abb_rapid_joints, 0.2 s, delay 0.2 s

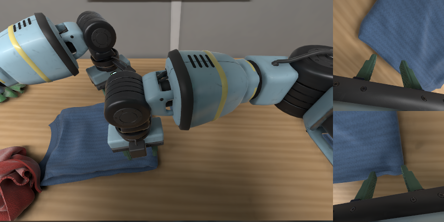R joints 117 4 -92 105 87 -88 91, 373 65 862, -1 1 -100, 17 -98 -1, 55. L joints 114 31 -82 88 84 -95 -84, 566 158 880, 0 0 -100, -64 77 0, 52. Torso joints 365. Base. Head 0 52. Camera 204 0 1259, 62 0 -79, 0 -100 0
T_ROB_R: MoveAbsJ [117.5,3.8,-92.1,104.9,87.3,-87.9,91.3], vmax, fine, tool0;
T_ROB_R: g_MoveTo 54.7;
T_ROB_L: MoveAbsJ [113.5,30.9,-81.6,87.8,84.2,-94.5,-83.9], vmax, fine, tool0;
T_ROB_L: g_MoveTo 52.2;
Set_torso [364.8];
Set_base [0.0,0.0,0.0];
Set_head [-0.1,52.0];

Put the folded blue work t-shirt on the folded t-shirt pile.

T_ROB_R: MoveAbsJ [117.3,3.8,-92.2,105.1,87.0,-87.8,91.5], vmax, fine, tool0;
T_ROB_L: MoveAbsJ [112.9,25.5,-82.3,84.0,83.2,-93.8,-99.0], vmax, fine, tool0;
T_ROB_L: g_MoveTo 53.6;
Set_base [0.0,0.1,0.0];
